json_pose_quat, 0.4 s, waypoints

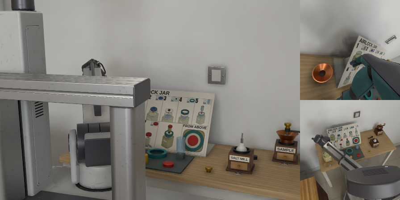R 702 221 188, 0 -1 -100, 66 -76 1, 93, tips 15 -10 122, 24 103 119, 7 105 123, -8 32 78, -18 32 70. Base. Camera -942 -459 594, 94 28 -21, 29 -96 0
{"arm": {"position": [0.702, 0.221, 0.188], "rotation": [0.005, 0.937, 0.350, -0.004], "gripper": 0.093, "thumb": [0.015, -0.010, 0.122], "index": [0.024, 0.103, 0.119], "middle": [0.007, 0.105, 0.123], "ring": [-0.008, 0.032, 0.078], "little": [-0.018, 0.032, 0.070]}, "base": [0.000, 0.000, 0.000]}

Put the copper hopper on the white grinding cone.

{"arm": {"position": [0.752, 0.260, 0.119], "rotation": [0.001, 0.937, 0.349, -0.002], "thumb": [0.015, -0.009, 0.122], "ring": [-0.008, 0.031, 0.078]}}
